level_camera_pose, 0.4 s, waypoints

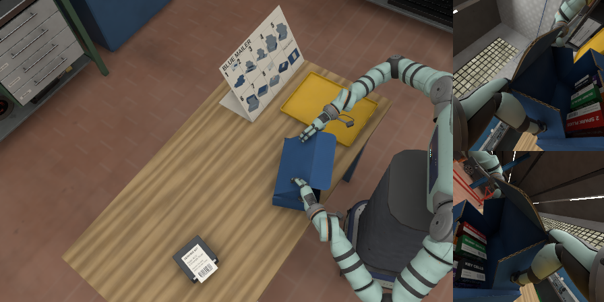R 179 1282 750, -59 75 -30, -56 -64 -53, 53, tips 13 7 105, 18 73 106, 3 72 105. L 126 1281 539, -38 76 53, 24 63 -73, 53, tips 13 -6 105, 18 -72 106, 3 -72 105. Base. Camera 1423, -9 87 48, 99 10 0
R545820438441575470444436447053t500500500i500500500m500500500 L531820385462576553524563427053t500500500i500500500m500500500 B500500500

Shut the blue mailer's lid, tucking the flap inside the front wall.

R544821438441576471444436447030t500511499i500492500m500495500 L531821385463576553524563426040t500489499i500507499m500504499
